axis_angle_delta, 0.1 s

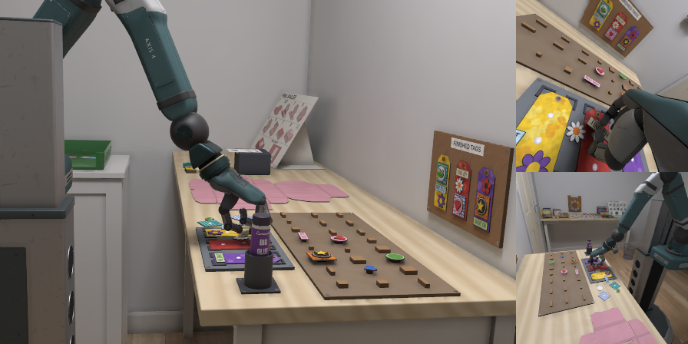R -85 -469 17, 3 -2 -100, -37 -93 0, 4, tips 18 33 106, 18 60 108, 6 44 66. Base. Camera -1195 -300 343, 97 -17 -17, -16 -99 4

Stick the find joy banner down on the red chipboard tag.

position: 2.9 -0.4 1.3; rotation: 0.01 0.01 1.00 3.6; gripper: 0.1; thumb: 0.0 0.2 -0.1; index: 0.1 -0.3 -0.1; middle: 0.0 0.0 0.0
base: 0.0 0.0 0.0
